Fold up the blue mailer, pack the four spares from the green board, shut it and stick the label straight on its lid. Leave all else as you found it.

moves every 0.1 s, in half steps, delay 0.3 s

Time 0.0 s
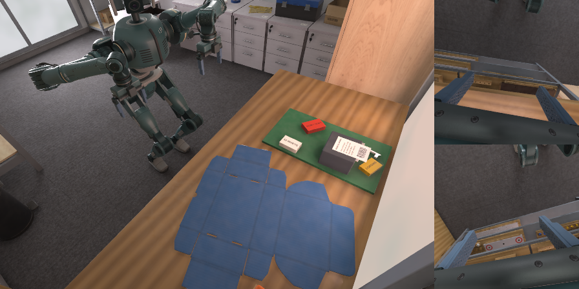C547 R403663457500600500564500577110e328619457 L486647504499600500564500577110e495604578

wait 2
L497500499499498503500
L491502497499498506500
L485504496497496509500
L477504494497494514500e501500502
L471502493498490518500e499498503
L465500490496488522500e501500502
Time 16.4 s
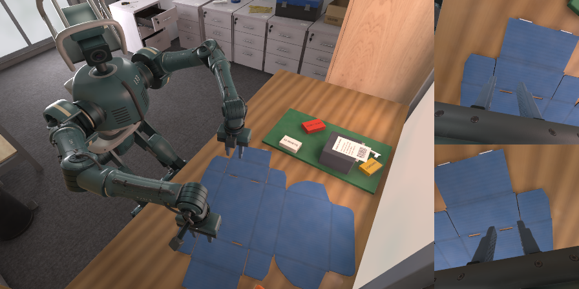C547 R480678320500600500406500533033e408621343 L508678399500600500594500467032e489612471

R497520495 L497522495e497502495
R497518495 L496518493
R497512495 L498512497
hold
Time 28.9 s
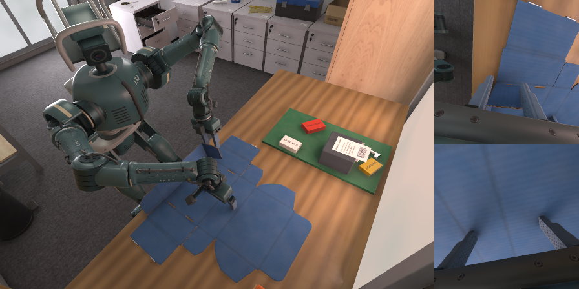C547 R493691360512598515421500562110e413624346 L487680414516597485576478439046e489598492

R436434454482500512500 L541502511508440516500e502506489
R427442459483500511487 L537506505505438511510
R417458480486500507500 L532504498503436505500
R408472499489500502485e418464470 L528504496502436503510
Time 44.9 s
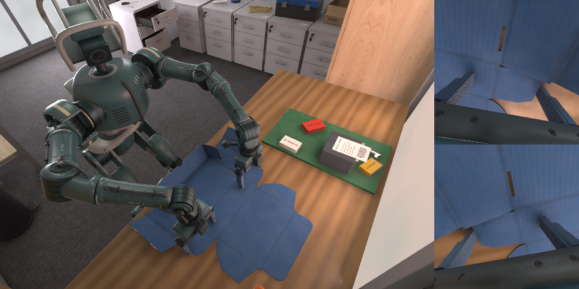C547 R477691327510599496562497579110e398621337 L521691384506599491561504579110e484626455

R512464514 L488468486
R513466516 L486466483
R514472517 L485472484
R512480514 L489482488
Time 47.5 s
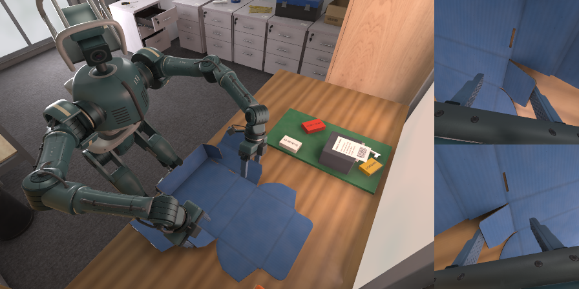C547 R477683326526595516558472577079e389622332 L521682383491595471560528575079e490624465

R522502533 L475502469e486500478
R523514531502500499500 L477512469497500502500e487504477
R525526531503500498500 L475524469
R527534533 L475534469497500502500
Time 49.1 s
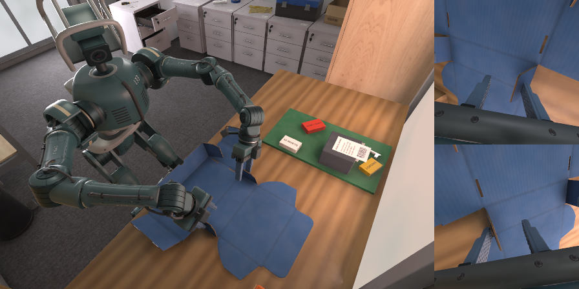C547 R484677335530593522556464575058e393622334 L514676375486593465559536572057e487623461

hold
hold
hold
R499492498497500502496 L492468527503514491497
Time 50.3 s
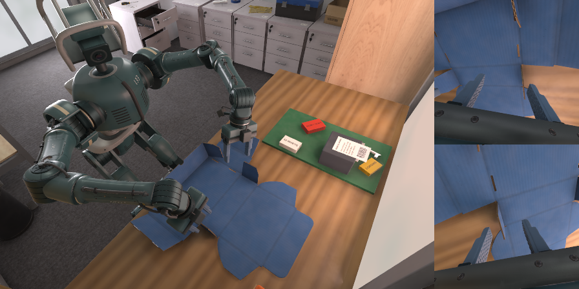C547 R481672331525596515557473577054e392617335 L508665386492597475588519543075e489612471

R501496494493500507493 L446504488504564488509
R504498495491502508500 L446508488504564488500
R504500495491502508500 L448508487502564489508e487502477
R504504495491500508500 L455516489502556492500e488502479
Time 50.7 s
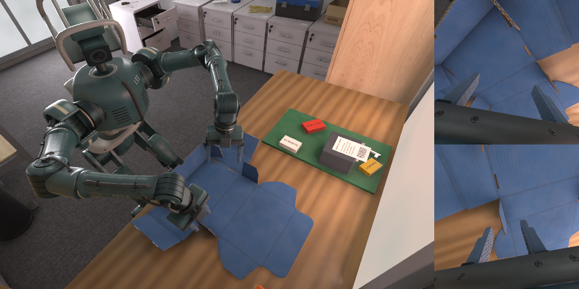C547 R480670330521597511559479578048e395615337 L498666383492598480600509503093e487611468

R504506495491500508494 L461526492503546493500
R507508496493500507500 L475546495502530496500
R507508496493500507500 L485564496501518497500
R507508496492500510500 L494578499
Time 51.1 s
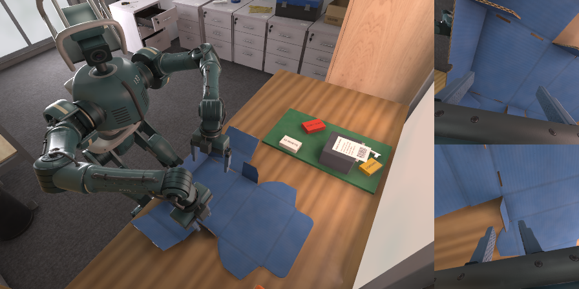C547 R481669329515599505560487579041e399614339 L486667380492599486590502456109e485611463

R505512497492500510496 L499580498e508534497
R505528497 L500562500e505526497
R504542495498500501495 L500542500e503518498
R502550496 L500532500e503514501
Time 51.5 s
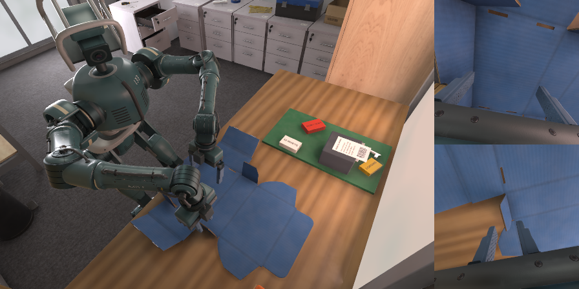C547 R482671328508600498561497580035e404614342 L481681379492599489579500439110e485618460

R502548499 L500528500e502516496
R502530499 L500522500e501510497
L500522500500500500500
R502502499
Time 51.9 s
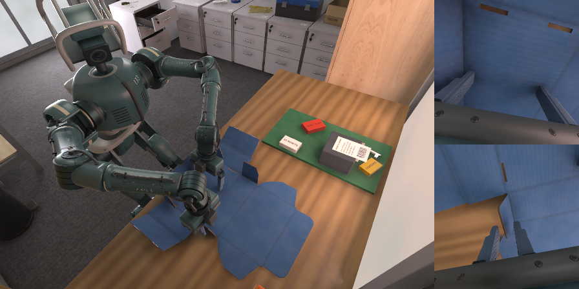C547 R483679327505600496560500580026e406617342 L481691379492599489579499439110e486622460

hold
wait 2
R502502496
hold
hold
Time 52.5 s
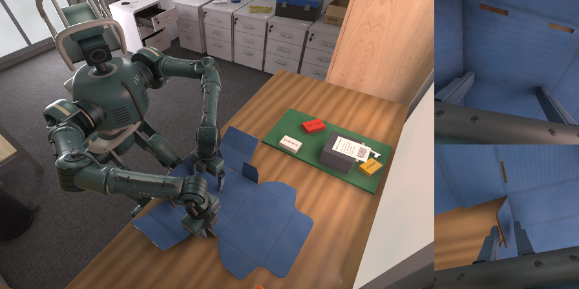C547 R483683327506600496560500580026e406619342 L481691379491599489579501439109e486623459

hold
R508500509500500500493
R514500517
R512502514
R505502504500500500493
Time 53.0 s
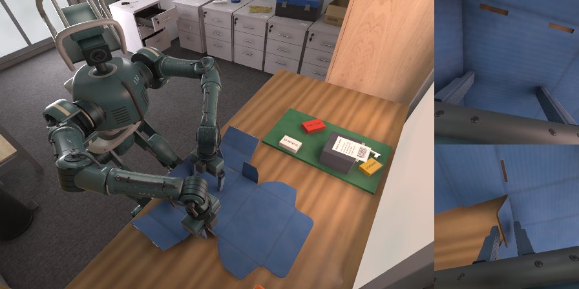C547 R483683327506600496561500580026e407619342 L481691379491599489579501439109e486623459

hold
R502502499500500500496
hold
R502502499500500500497
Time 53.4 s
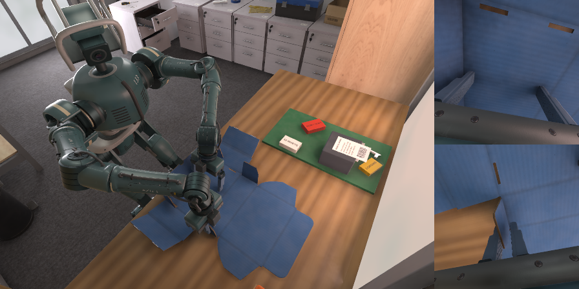C547 R485683329506600496561500580012e408619343 L481691379491599489579501439109e486623459

hold
R499500498
R488492508499500498500
R477484515498500497500
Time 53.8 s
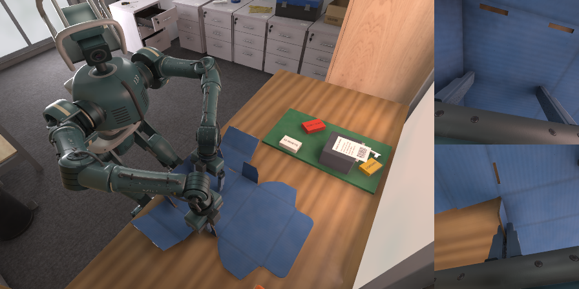C547 R485683329506600495561500580003e408619343 L481691379491599489579501439109e486623459

R469478525494500492504
R465478530493498490500e445464482 L504522499
R464484533492496488500
R464492536492496488500
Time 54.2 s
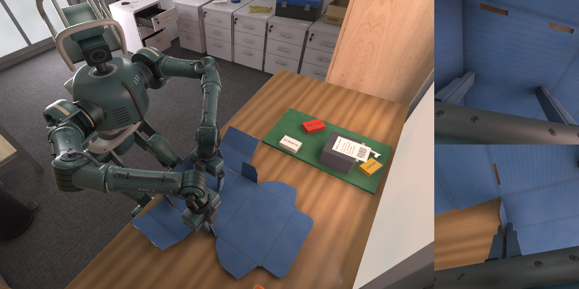C547 R483682330509599493561500579003e404617341 L481691379491599490578501438109e486622459

R462502537492496488500
R462510537493496490500
R462520537494496492500
R464530536496496493500
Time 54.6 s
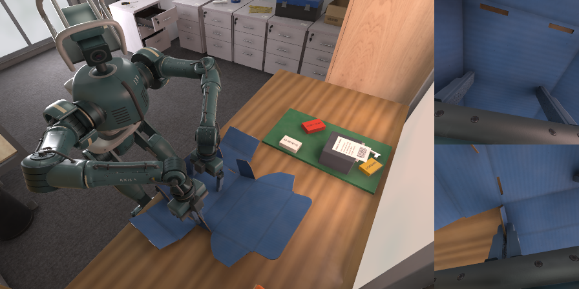C547 R477678335520597484562500578003e392611337 L480691379490599490578501437109e486623459

R467538534499496498500
R473544528e489524488
R483550518e499530488
R493554512
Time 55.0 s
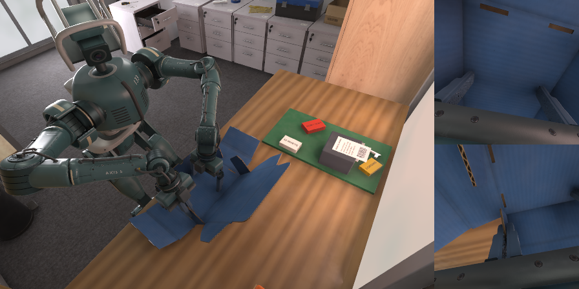C547 R470679340531592476562500578003e383609334 L480691380490599490578501437110e486623459

R501548504
hold
hold
hold
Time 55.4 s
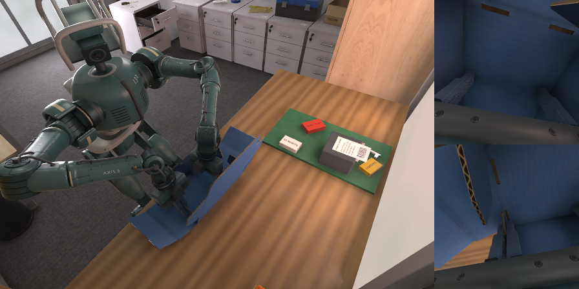C547 R466683344531591474562501578003e381612333 L480691380491599489579501438109e486623459

L503478498499500498500
R507526496504498502500 L503436501499502498500
R502524499 L505406504499502498500e494448516
L508408512501502497500e493448514
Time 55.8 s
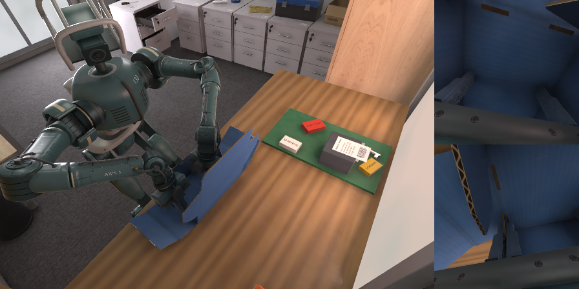C547 R465685344531592475562501579003e381613333 L481691380491599489579501439109e486623459

L525432531505502497500e502460528
L541458554509502496500e512472540
L556474571513502494500e517478547
L559484574514500493500e517482547
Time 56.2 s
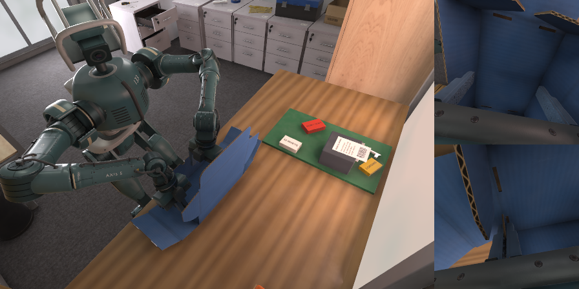C547 R467686344532592475561500579003e382613333 L481675381492599490578500437110e485614462

L549496563513500494500e515490541
L537510545509500496500e512498528
L520526523
L510536508503500501486
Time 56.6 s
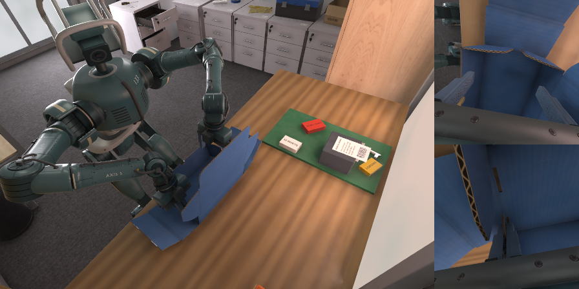C547 R466686344531592476561500579002e382613333 L492667395496600498577502437110e488609471

L504528499
L504516495500502500478
L506512494500502500500
L506514494500502500484
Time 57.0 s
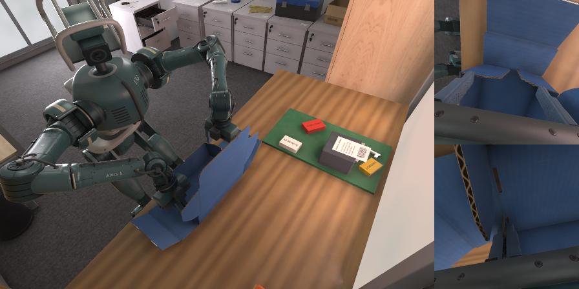C547 R466686344531592476561500579002e382613333 L497671402497600502577503437106e490610475

L506516494
L505518497500502500484
L507520496498502497500
L502522496498502497500
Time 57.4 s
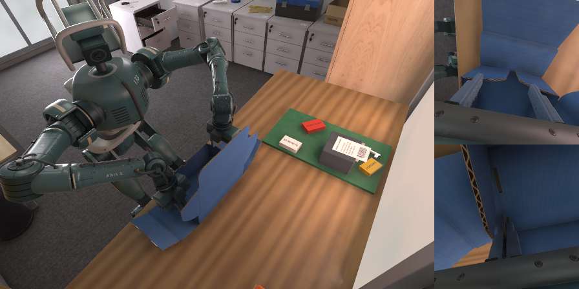C547 R466686344531592476561500579003e382613333 L498673401498600502577503436076e491612475

L496520491
L489520483
L484522479
L485522481
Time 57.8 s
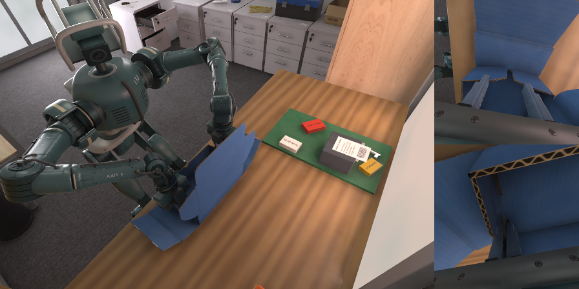C547 R466687344531592476561500579003e382613332 L499674400500600500576500435059e491612475

L489522488
hold
hold
hold
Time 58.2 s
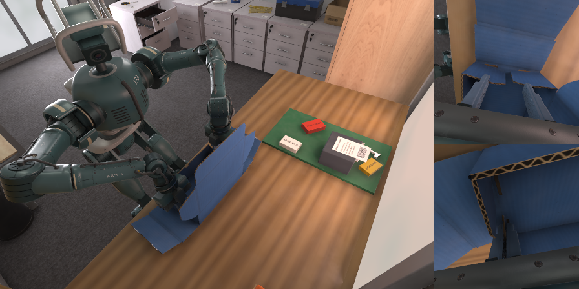C547 R466687344531592476561500579002e382613332 L496674397500600500576499435060e490612472

R502502499500500500500
hold
hold
hold
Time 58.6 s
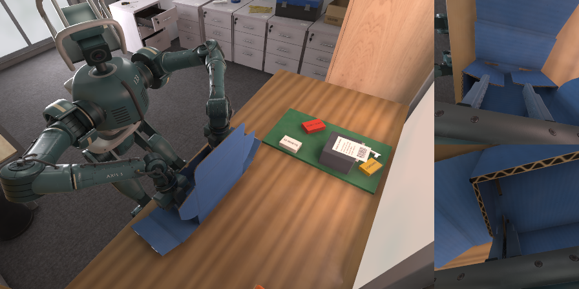C547 R466687344531592476561500579002e382613332 L496674397501600500576499435060e490612472

R502502499501500502513 L501518497
R500498500 L501516497
R490476507504500502500
R480450513504500502500
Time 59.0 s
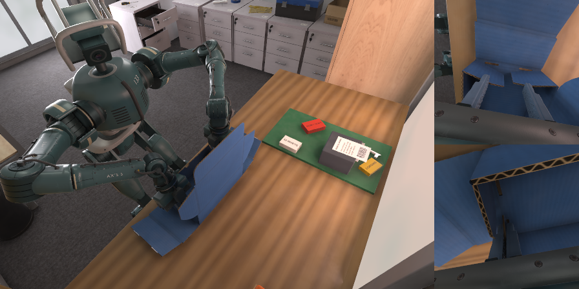C547 R466687344531592475561501579002e382613332 L496674397501600500576499435060e490612472

R478434517
R478432514501500502500
R473436499503500505500e467476505
R467446479507500510505e465484502
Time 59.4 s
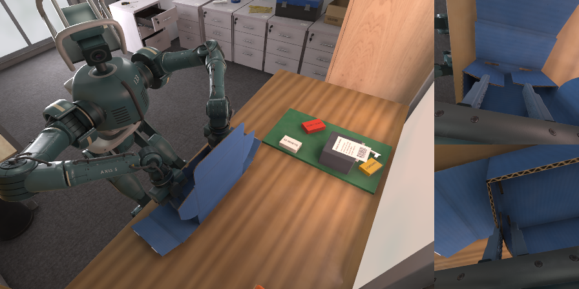C547 R463679346530592477561500579015e379612332 L496674397500600500576500435060e490612472

R460458447514502517500e461500495
R454470420517502522500e464510493
R449484409515502519500e463516491
R446494408511500512500e460520490
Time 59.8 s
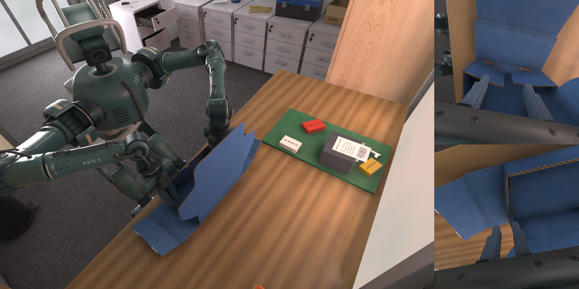C547 R458667346527594479561500579020e372607333 L496674397500600500576500435059e490612471

R441510412
R439522416497500499500
R447536427497502495500
R459548446497500492500
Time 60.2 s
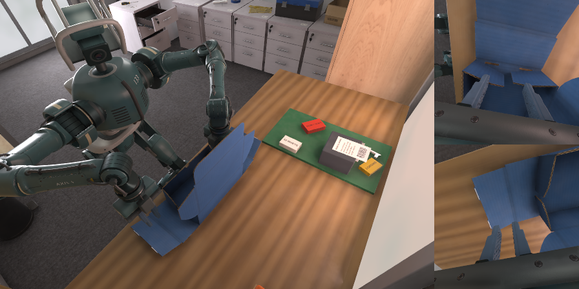C547 R445663325514598490562499579020e363610331 L496674397500600500576500435059e490612472

R480566470499500491500
R496580491500500493500
R503588501502500492500
R505584504502500492500
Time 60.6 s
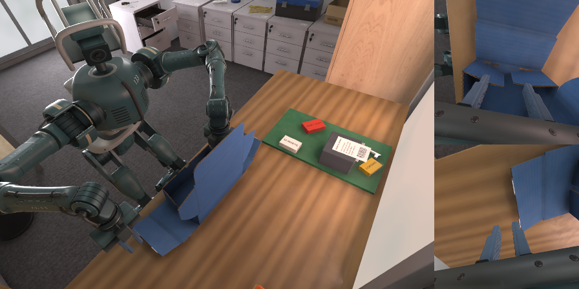C547 R435669312518598488562498579020e351619329 L496674397500600500576500435059e490612471

R504552502501500494500
R503518501501500497500
hold
hold
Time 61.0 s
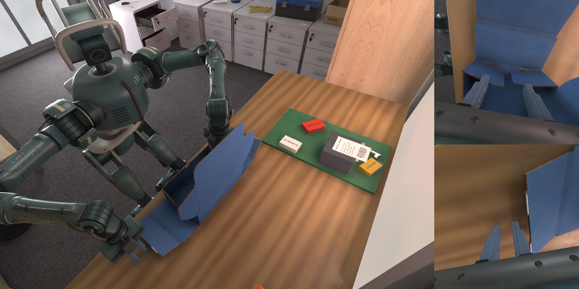C547 R434689312524597489561494579020e347627329 L496674397500600500576500435059e490612471

R515490516503500498505
R530480531505500497512
R535468539
R534460540502498499509
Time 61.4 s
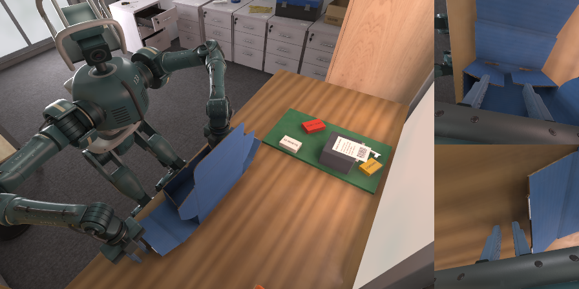C547 R434689312525596489561493579021e347627329 L496674397500600500576500435059e490612471

R532454537
R530452535501500502511
R530452535
R530454535502500499515
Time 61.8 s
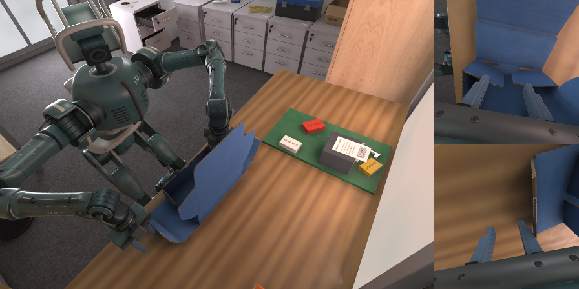C547 R440682319527596492561490579041e351625328 L495674397500600500576500435060e490612471

R534460537503500498500
R538470542505498497516e529476505
R540480546506498494500e528478506
R539490544506498491512e521488503 L500516500
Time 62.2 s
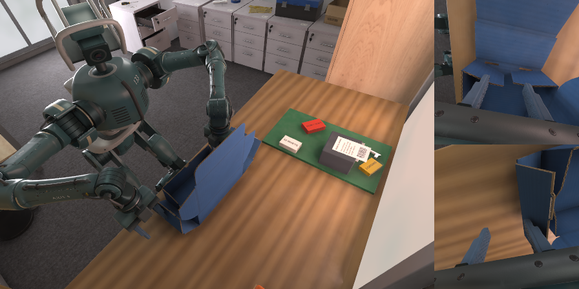C547 R447670328527596492561489579064e357620328 L496674396500600500576500435059e490612471

R538500542507498488500e514496500
R535506539507500486509
R530514535506500484500
R528520532506498484500
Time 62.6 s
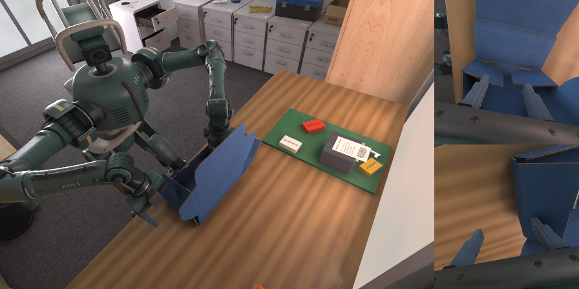C547 R456666337533595497559482579085e363616329 L496674396501600499576499435059e490612472

R525526527506498487500
R522532522502498489489
R517536518494500492500
R512538514486504497479
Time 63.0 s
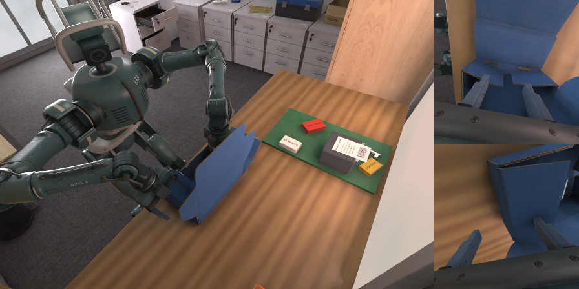C547 R462669344543590501556472578093e364617329 L496674396501600499576499435059e490612472

R507540510476506504500
R504540507469508508481e544478509
R502536503472508509500e545478511
R498534497475508509480
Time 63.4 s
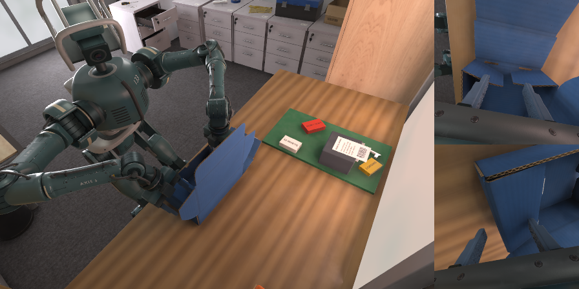C547 R465676348548588494556475579069e367618329 L496674396501600499576499435059e490612472

R494540492479506509500
R494532492484504508480
R493518493490502507500
R493506493496502505482
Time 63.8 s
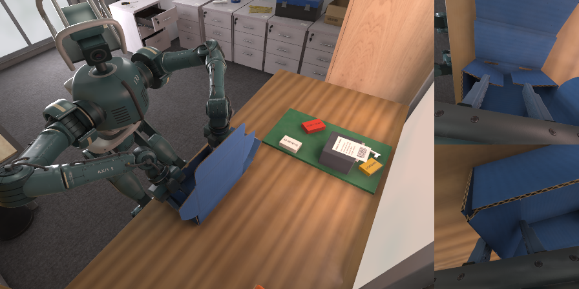C547 R465683350543587475561493579041e376615331 L496674396500600499576499435059e490612472

R493502493
R494500494500500500490
R495498496500498500492
R494496494501500502493
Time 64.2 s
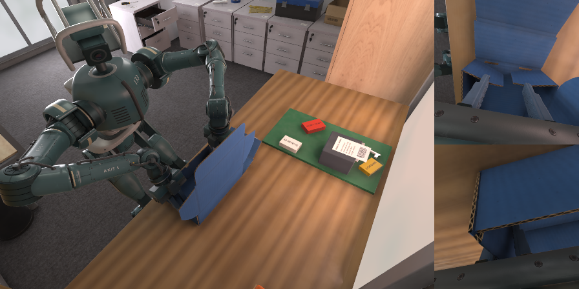C547 R464686348539586468563500578018e379615331 L496674396501600499576499435059e490612472

R497496495501500502494
R498498497500500500495
R499498496502500499495
R501498497502500499495
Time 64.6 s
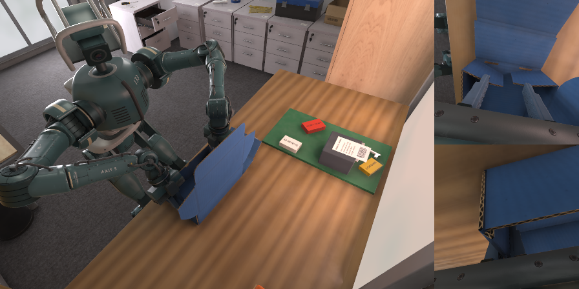C547 R463686348539586469562500578010e378615331 L496674396500600499575499434059e490612472

R501498497502500499497
R499500498
R499506498
R501510497
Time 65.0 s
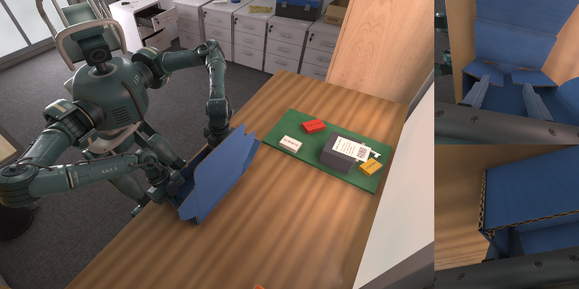C547 R462686347539586468563501578009e378615331 L496674396500600499576499434059e490612472

R501516497
R501522497
R501526497
R501532497
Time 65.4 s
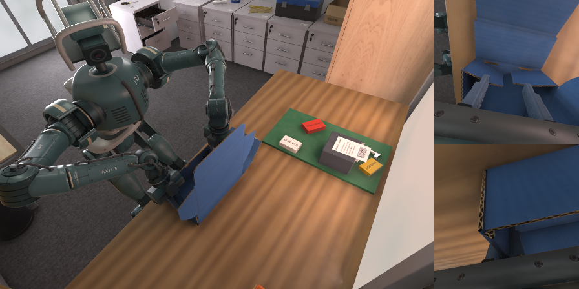C547 R462686347539586468563501578009e378615331 L496674396500600499576499434059e490612472

R499538498
R499542498
R499548498504498502506
hold
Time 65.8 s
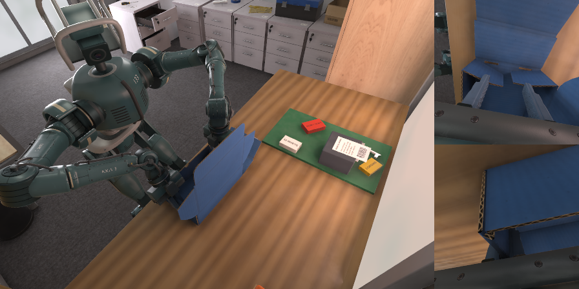C547 R462686347539586467563501578009e378616331 L496674396501600499576499435059e490612471

hold
R500540500507498503506
Re504508499
hold
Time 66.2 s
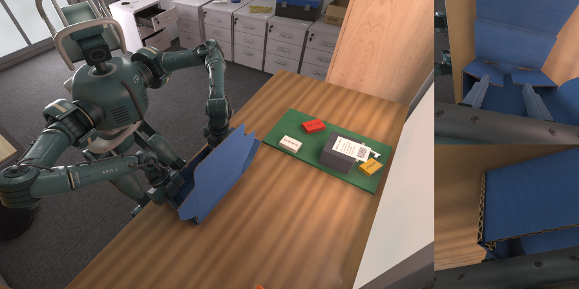C547 R462687347540585467563501578009e378616331 L496674396501600499576499435059e490612471

hold
hold
hold
L504486502503496501507
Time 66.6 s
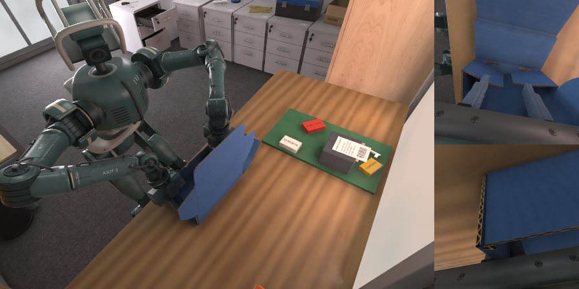C547 R462688347539587468563500578010e379616331 L495674396500600499576499435059e490613471

R502530496 L506460506503490501500
L514454510499470498497
L523470516496450498486e499474524
R503528498 L530484521494438499500e502476528
L532490522494434499479e504482531
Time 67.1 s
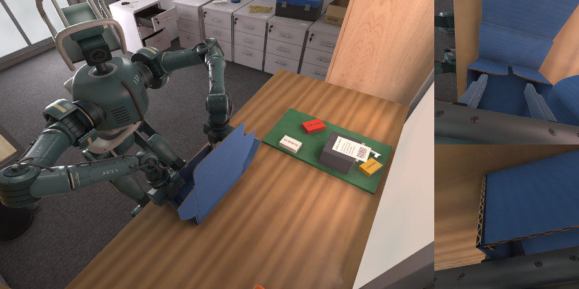C547 R462688347539587468563500578009e378616331 L496668397501600500580499440066e489611472

R502526496 L533494524494430499500e504484531
L534494526494430499479e501484531
R501524497 L533492524493430500500e501484531
L533492524493430500489e501486531
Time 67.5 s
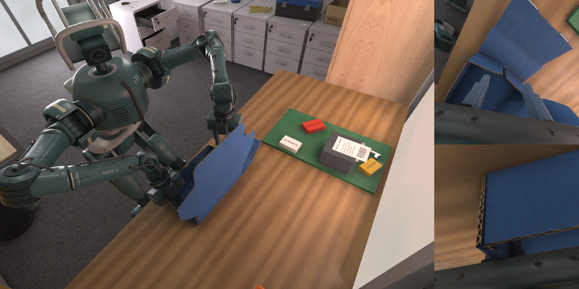C547 R462688347539587468563500578009e378616331 L502664403504600497598496482054e490606478

R503522498 L532494527491432501500e502486532
L534496530491434501491
L538498532490438499500
R502520496 L540502536490444499500
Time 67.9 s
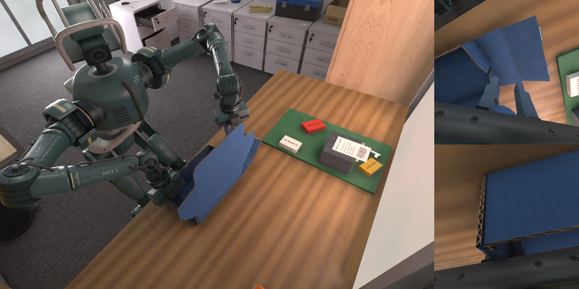C547 R462688347539587468563500578009e378616331 L508663408507600494596495527029e490603484

L544506545492456498500
R501518497 L551514555492468498500e505500554
L556526563492482496500e506508563
L555538564494494494500e510522565
